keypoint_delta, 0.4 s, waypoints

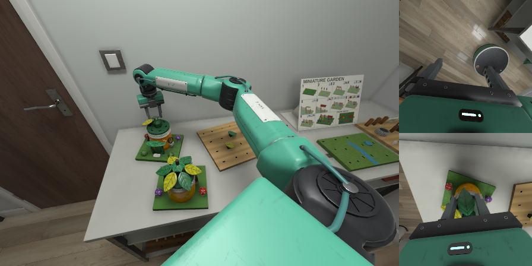R -224 437 607, 0 100 0, 91 0 41, 46. L -583 283 -152, 0 100 0, 79 0 61, 110. Base. Head -38 42. Camera 596, 0 67 74, 100 0 0

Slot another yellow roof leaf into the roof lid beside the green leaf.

R509470501502500497502500499 L501500500499500501499499501 B500500500
